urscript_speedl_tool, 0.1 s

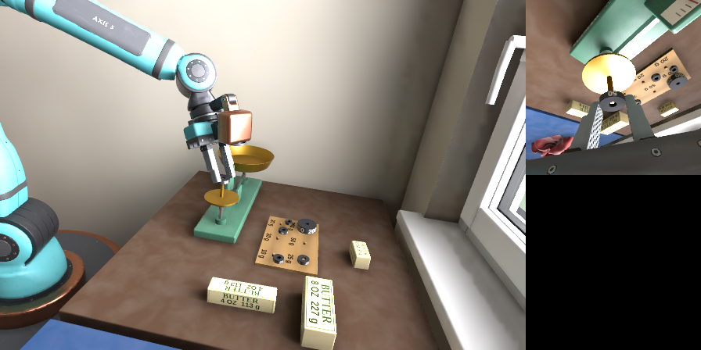R -62 287 656, 34 88 -32, 67 0 74, 32. Camera 435, 4 39 92, 100 -9 0

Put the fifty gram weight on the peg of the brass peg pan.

speedl(in_tool([0.050, -0.008, 0.088, 0.00, 0.00, 0.00]), a=5)
rq_move(187)
